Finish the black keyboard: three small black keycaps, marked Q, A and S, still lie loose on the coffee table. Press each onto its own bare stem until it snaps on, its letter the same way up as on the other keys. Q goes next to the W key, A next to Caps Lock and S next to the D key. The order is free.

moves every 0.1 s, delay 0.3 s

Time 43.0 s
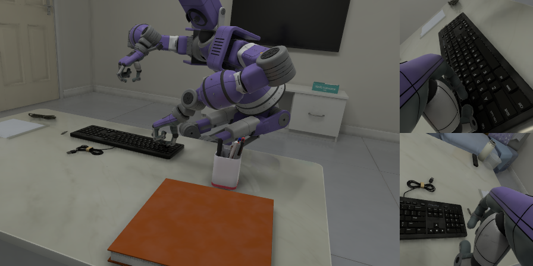C519 R432560568500600500420500440011t517528606i517567608m506543574r490540566e422519653 L476606510496600498594503466004t518468607i518441608m507456566r490459559e559522473

hold
L499504500
L499507500499499500500
L500507500
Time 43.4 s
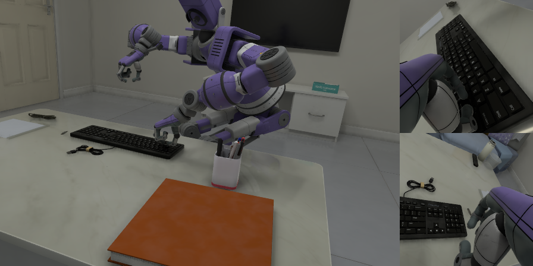C519 R432560568500600500420500440011t517528606i517567608m506543574r490540566e422519653 L477607512496600498594503466004t518468607i518441608m507456566r490459559e559523473

L500505500
hold
L500502500
L501502500
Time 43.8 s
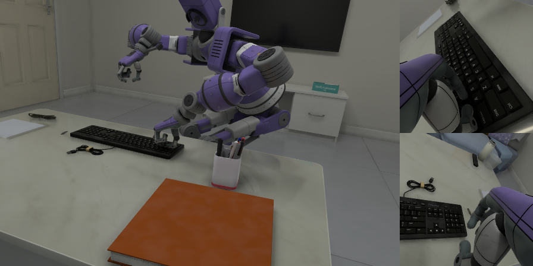C519 R432560568500600500420500440011t517528606i517567608m506543574r490540566e422519653 L477609512496600498594503467004t518468607i518441608m507456566r490459559e557523472

L502501500
L503501501
hold
hold
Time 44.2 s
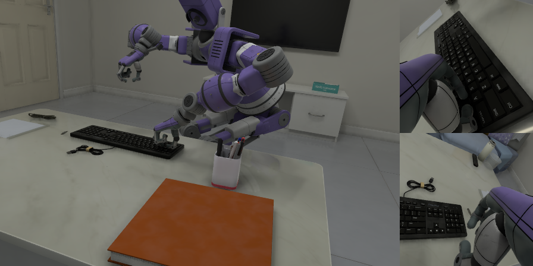C519 R432560568500600500420500440011t517528606i517567608m506543574r490540566e422519653 L477609512496600498594503466004t518468607i519441608m507456566r490459559e557523472

hold
L501501500
L502501501
hold
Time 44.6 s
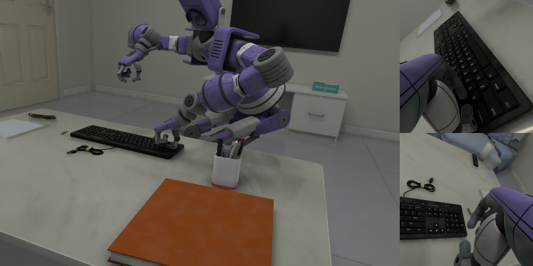C519 R432560568500600500420500440011t517528606i517567608m506543574r490540566e422519653 L478610512496600498594503467004t518468607i518441608m507456566r490459559e557523472

hold
hold
L500500500
hold
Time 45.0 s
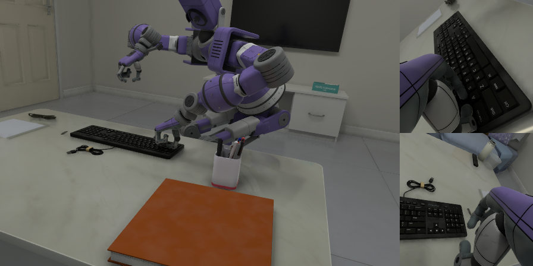C519 R432560568500600500420500440011t517528606i517567608m506543574r490540566e422519653 L478610512496600497594503466004t517467606i518441608m507456566r490459559e557523472

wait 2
Lt500498499i500503499
Lt500499500i500501500
Lt500501500i500499500
L501501500t500502500i500498500
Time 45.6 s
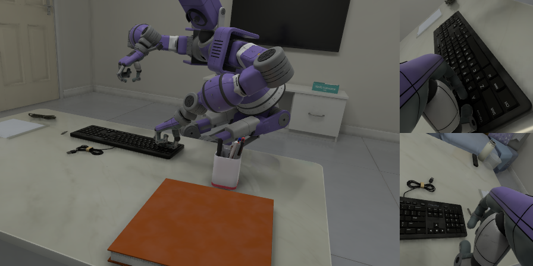C519 R432560568500600500420500440011t517528606i517567608m506543574r490540566e422519653 L478610512496600498594503466004t517467607i518441608m507456566r490459559e557523472

Lt500503501i500497500
Lt500504501i500497500
Lt500506501i499494500m500500502r500501502
Li499494499m500501505r500501504
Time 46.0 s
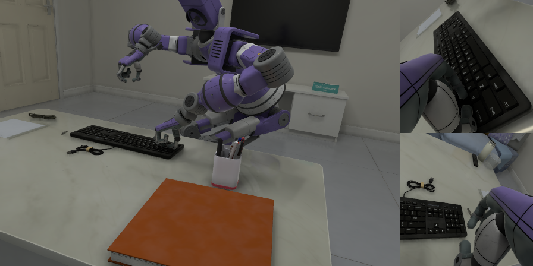C519 R432560568500600500420500440011t517528606i517567608m506543574r490540566e422519653 L478610512496600498594503466006t517468606i518439608m507456566r490459559e557523472

Lt500504500i499494500m500500506r500501505
Lt500502499i499497500m500500505r500500504
Lr500500503
Lm500500502
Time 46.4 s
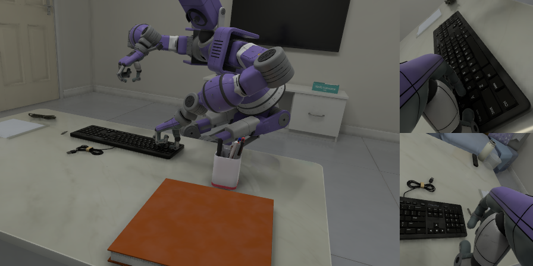C519 R432560568500600500420500440011t517528606i517567608m506543574r490540566e422519653 L478610512496600498594503466014t517474607i517434607m507456570r490460562e557523472

hold
Li500501500
L499499500t500499500
L500496500
L500492500i500501500
L500488500t500498500i500501500
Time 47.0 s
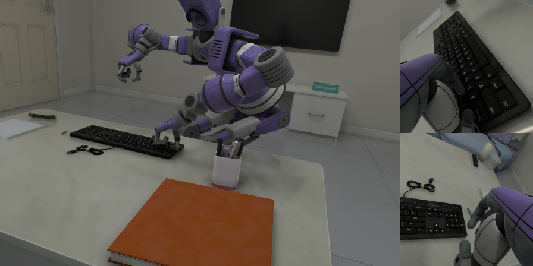C519 R432560568500600500420500440011t517528606i517567608m506543574r490540566e422519653 L478610512496600498594503467016t517475606i517432608m507456574r490460566e557523472

L500483495501501501500i500501500
L501476485504502503500
L501474481506502505500
L500482487504502504500
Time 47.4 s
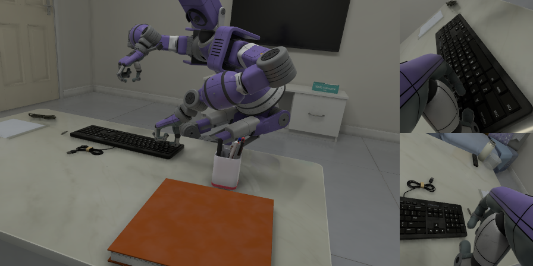C519 R432560568500600500420500440011t517528606i517567608m506543574r490540566e422519653 L478606512496600498594503466014t517474606i517433608m507456574r490460566e559523473

hold
hold
hold
Lt501499500i500500501
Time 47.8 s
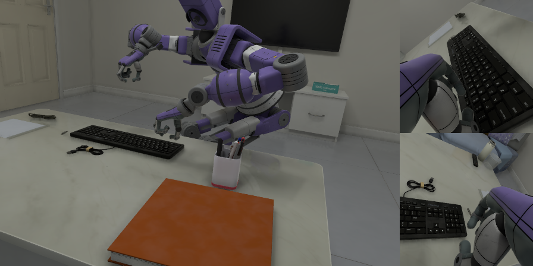C519 R432560568500600500420500440011t517528606i517567608m506543574r490540566e422519653 L478597506490599503593510464013t517473606i517433608m507456574r490460566e572526477

Lt515492503i499492506m499500508r500500502
Lt537475500i500468511m498488534r499500519
Lt546458488i504438498m497443550r496471549
Lt533446474i508440487m498400525r493419544
Lt502445467i509459480m500405491r493400511
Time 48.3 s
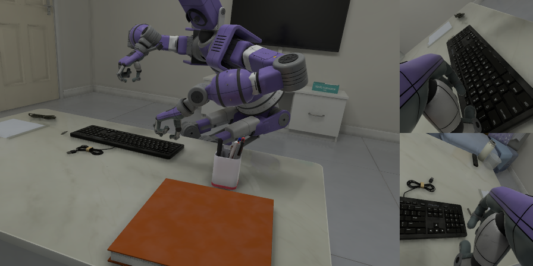C519 R432560568500600500420500440011t517528606i517567608m506543574r490540566e422519653 L478597506491600503593510464011t526469608i517428612m506457579r490460567e572526477

Lt493464475i506483487r496428485
Li503495495m501483485r500477489
Lt496498500i497511511m500506505r500497497
Lt497515510i491542527m499546523r501523513
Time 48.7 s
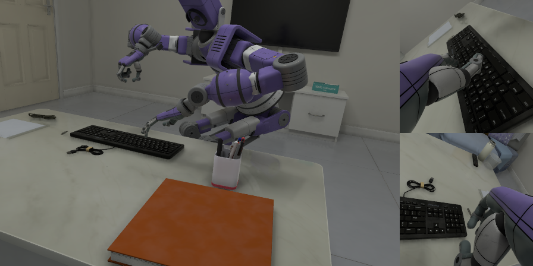C519 R432560568500600500420500440011t517528606i517567608m506543574r490540566e422519653 L478597506491600503593510464033t566407581i525361602m504356611r483373612e572526477

Lt488530514i491573527m500592506r504573508
Lt476542508i495573514m502593467r507593473
Lt469543496i500553500m503558449r506568449
Lr503525458
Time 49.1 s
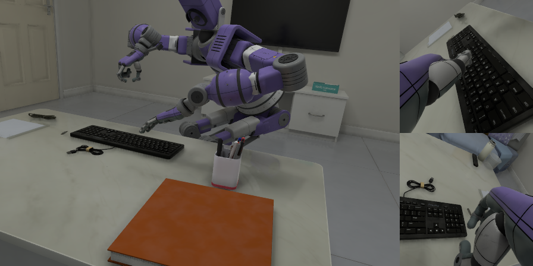C519 R432560568500600500420500440011t517528606i517567608m506543574r490540566e422519653 L478597506491600503593510464010t556406583i519384619m504378622r483376613e572526477

Lt486516494
Lt494505498i500505499r500500494
L500502501t497502499i500502499
L501511508501500501500
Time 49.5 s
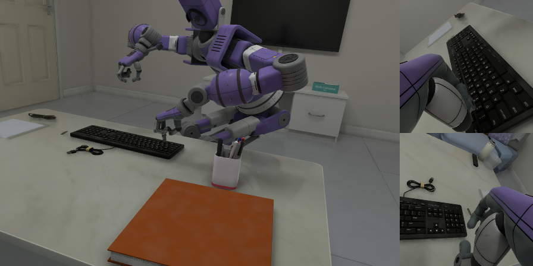C519 R432560568500600500420500440011t517528606i517567608m506543574r490540566e422519653 L478597506491600503593510464000t526452582i517449626m506456576r490460571e572526477

L501519513
L501516510
L501511504i500498501
L500507500
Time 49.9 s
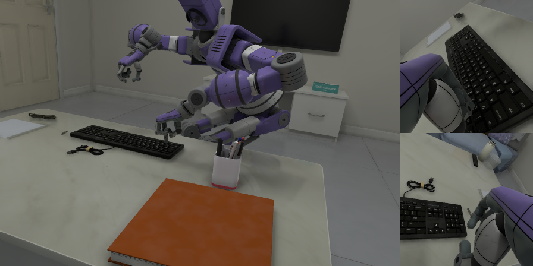C519 R432560568500600500420500440011t517528606i517567608m506543574r490540566e422519653 L478600509490599504593511464000t521456580i517454624m506456574r490460566e571525477

L500505500
L500503500
hold
hold
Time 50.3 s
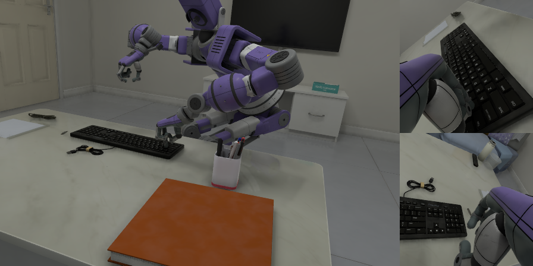C519 R432560568500600500420500440011t517528606i517567608m506543574r490540566e422519653 L478605510490599504593511464000t521456580i518453624m506456574r490460566e566524475

L501500499i499498501
L501497500
L501497502
L501498503
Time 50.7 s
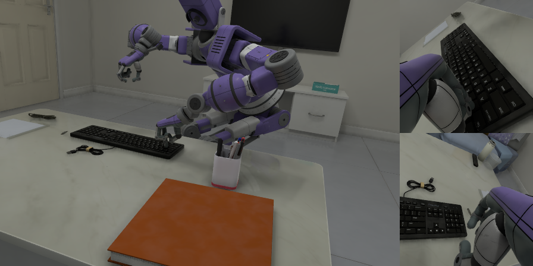C519 R432560568500600500420500440011t517528606i517567608m506543574r490540566e422519653 L478605510489599504593511464000t521456580i518453624m506456574r490460566e566524475

L501502502
L500504501i500501500
L500504500
L500504500
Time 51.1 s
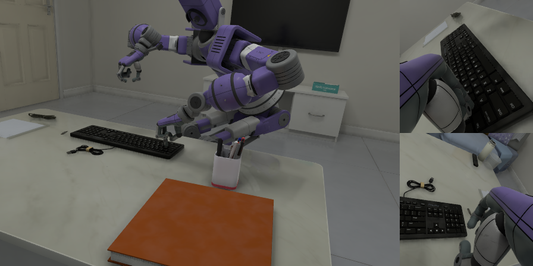C519 R432560568500600500420500440011t517528606i517567608m506543574r490540566e422519653 L479604511490599504593511464000t521456580i517451625m506456574r490460566e567524475

L500504499
L501505499
Li500498501
hold
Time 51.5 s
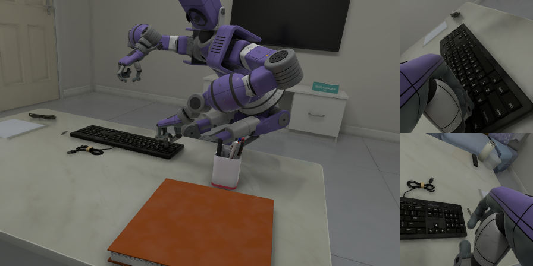C519 R432560568500600500420500440011t517528606i517567608m506543574r490540566e422519653 L478605512489599504593512464000t521456580i517454624m506456574r490460566e566524475

hold
L502504499i499497501
L502502499
Li499496501
L501501499
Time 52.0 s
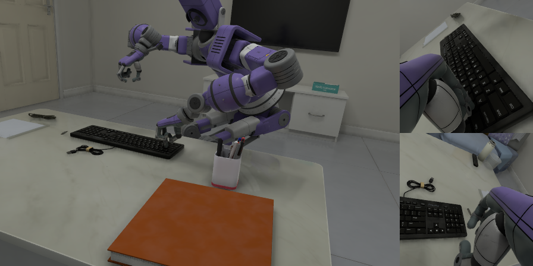C519 R432560568500600500420500440011t517528606i517567608m506543574r490540566e422519653 L478605512489599504593512464000t521456580i518454624m506456574r490460566e565524475

L501500500
Li499496501
hold
Li500497501
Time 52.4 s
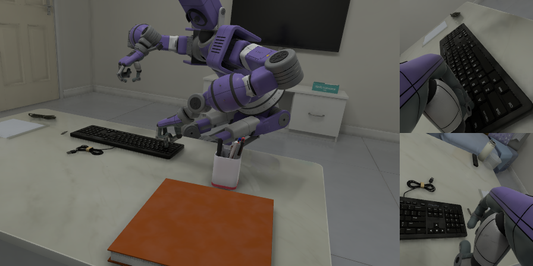C519 R432560568500600500420500440011t517528606i517567608m506543574r490540566e422519653 L479605511490599504593511464000t521456580i517453624m506456574r490460566e566524475

hold
hold
L500501500i499498500
L500503500
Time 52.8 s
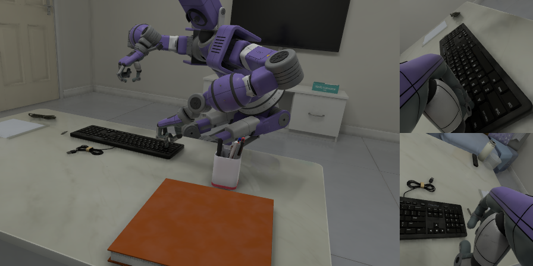C519 R432560568500600500420500440011t517528606i517567608m506543574r490540566e422519653 L479605511490599504593511464000t521456580i517452624m506456574r490460566e566524475

hold
hold
Li499497501
hold
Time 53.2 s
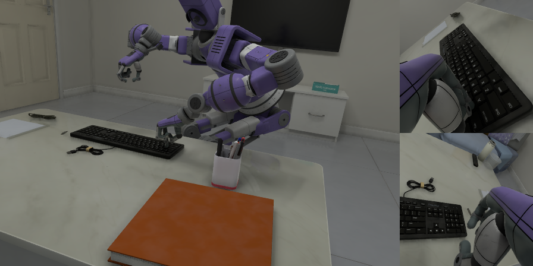C519 R432560568500600500420500440011t517528606i517567608m506543574r490540566e422519653 L479605512489599504593511464000t521456580i517453624m506456574r490460566e566524475

Li499496501
hold
L501502500
L501502501i499495501
L501502502
hold
Li499494502
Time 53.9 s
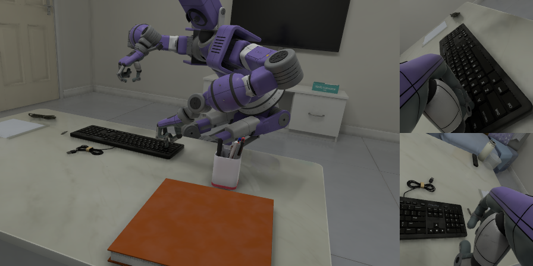C519 R432560568500600500420500440011t517528606i517567608m506543574r490540566e422519653 L479605512489599504593511464000t521456580i517453624m506456574r490460566e566524475

L501502500
hold
Li499495501
L501501500
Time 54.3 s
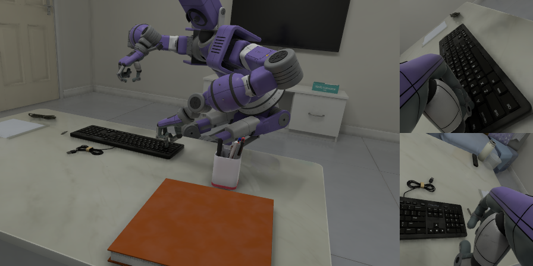C519 R432560568500600500420500440011t517528606i517567608m506543574r490540566e422519653 L479605512489599504593511464000t521456580i517453624m506456574r490460566e565524475

L501500500i499497501
L501498500i499497501
L501496502
L500496507i500502499
L500497510i500502500
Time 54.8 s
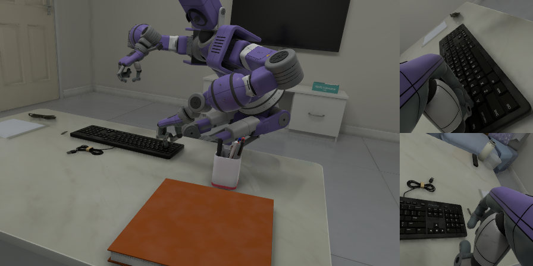C519 R432560568500600500420500440011t517528606i517567608m506543574r490540566e422519653 L479605512490599504593511464000t521456580i517450625m506456574r490460566e566524475

L500501508
L500503505
L500504501
L501504500i500501500
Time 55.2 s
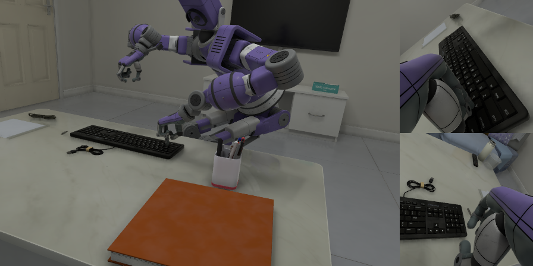C519 R432560568500600500420500440011t517528606i517567608m506543574r490540566e422519653 L479603515490599504593511464000t521456580i517453624m506456574r490460566e566524475

L501504500
L500503500
Li500499500
Li500499500
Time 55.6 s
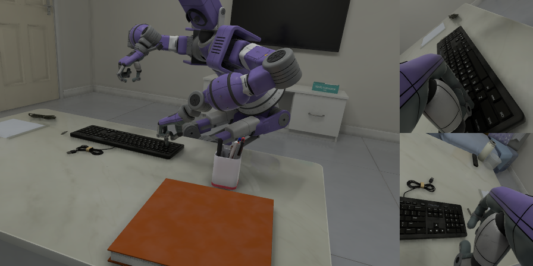C519 R432560568500600500420500440011t517528606i517567608m506543574r490540566e422519653 L479605516490599504593511464000t521456580i517452625m506456574r490460566e564524474

hold
hold
hold
hold
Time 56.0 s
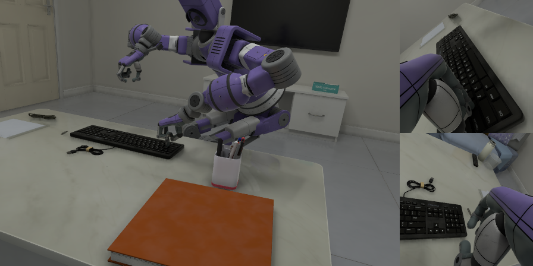C519 R432560568500600500420500440011t517528606i517567608m506543574r490540566e422519653 L479606516490599504593511464000t521456580i517454624m506456574r490460566e563524474

Li499497501
hold
Li499496501
L500502500
L500504500
L500505500i499496501
L501506500
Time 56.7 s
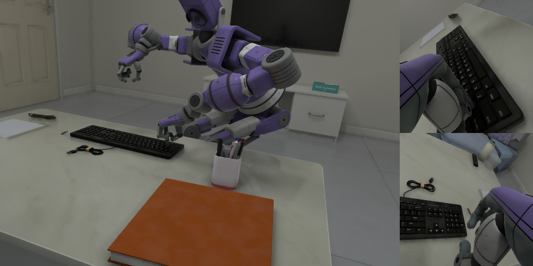C519 R432560568500600500420500440011t517528606i517567608m506543574r490540566e422519653 L479606516490599504593511464000t521456580i517453624m506456574r490460566e564524474

L501507499
L502508499
L502509499i499495502
L502508498i499494502
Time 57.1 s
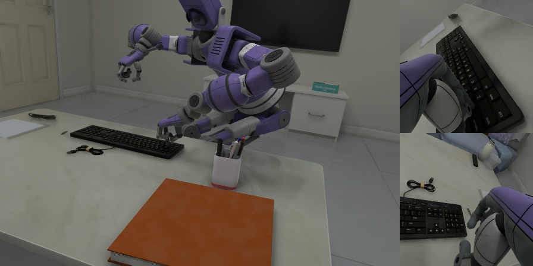C519 R432560568500600500420500440011t517528606i517567608m506543574r490540566e422519653 L479606516489599504593512464000t521456580i518455624m506456574r490460566e562523474

L503503498
L503499498i498491503
L501495499i499492502
L498492500
